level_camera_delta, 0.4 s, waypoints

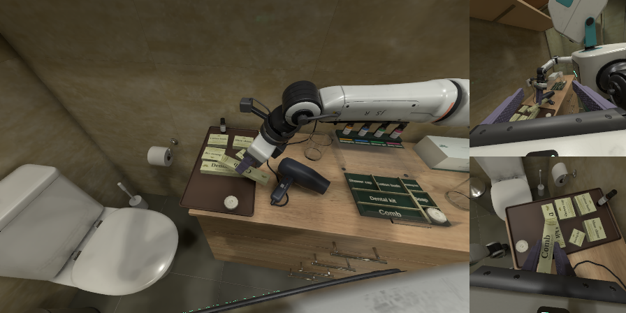R 26 385 316, -35 91 21, 51 0 86, 32. L -282 108 54, 94 7 34, 34 9 -94, 128. Base. Camera 491, 0 74 67, 100 0 0

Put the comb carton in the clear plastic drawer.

R576478514500554499498 L500500500500500500500 B500500500
